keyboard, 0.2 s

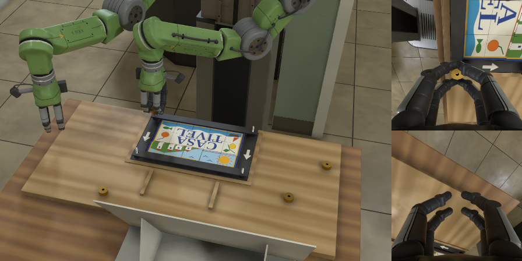R -389 925 1069, 0 100 0, -27 0 96, 17, tips 19 -17 147, 18 16 147, -18 16 146, -18 -16 147. L -114 945 1160, 0 100 0, -25 0 -97, 0, tips 19 3 146, 18 -3 146, -18 -2 146, -18 5 146. Base. Camera 1004, 0 66 75, 100 -1 0

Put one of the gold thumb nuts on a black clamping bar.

R> x1 L> f3 e12 thumb 1 -1 0 ring 0 -1 0
